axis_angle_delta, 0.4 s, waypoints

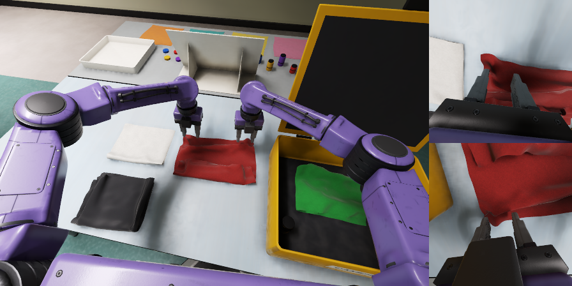R 579 -67 53, -4 -1 -100, -5 100 0, 44. L 582 146 54, -4 0 -100, -4 -100 0, 44. Base. Head 6 54. Camera 123 7 644, 58 6 -81, 10 -100 0

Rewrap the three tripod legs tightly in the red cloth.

right position: 1.3 -0.2 -3.3; rotation: 0.11 -0.83 0.54 2.3; gripper: 4.1
left position: 1.3 0.3 -3.4; rotation: 0.08 -0.95 -0.31 2.5
head: 0.0 0.1
